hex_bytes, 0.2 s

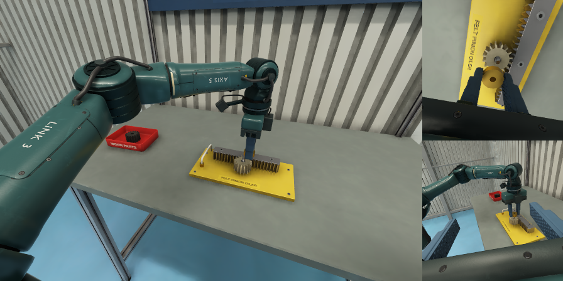R 326 87 155, -81 7 58, 57 -10 82, 110. L 109 290 421, 0 100 0, 32 0 95, 30. Base. Camera 382, 0 52 86, 100 0 0

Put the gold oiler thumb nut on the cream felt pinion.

80080080080080080000089383682E8077FB694FF3800800800
